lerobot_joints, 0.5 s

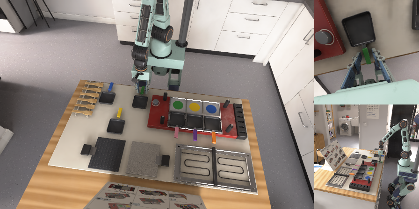R joints 26 10 14 135 -4 36 -10, 348 -72 35, 0 0 -100, 1 -100 0, 40. Torso joints 354. Base. Camera 1036 79 892, -57 -5 -82, -13 99 4
{"j1.pos": 26.0, "j2.pos": 9.5, "j3.pos": 13.9, "j4.pos": 134.7, "j5.pos": -3.8, "j6.pos": 35.9, "j7.pos": -9.6, "grip.pos": 29, "t1.pos": 353.7, "forward.pos": 0.0, "left.pos": 0.0, "turn_left.pos": 0.0}

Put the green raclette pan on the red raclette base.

{"j1.pos": 25.9, "j2.pos": 9.7, "j3.pos": 13.9, "j4.pos": 134.9, "j5.pos": -4.0, "j6.pos": 35.4, "j7.pos": -9.4, "grip.pos": 6, "t1.pos": 353.7, "forward.pos": 0.0, "left.pos": 0.1, "turn_left.pos": 0.0}
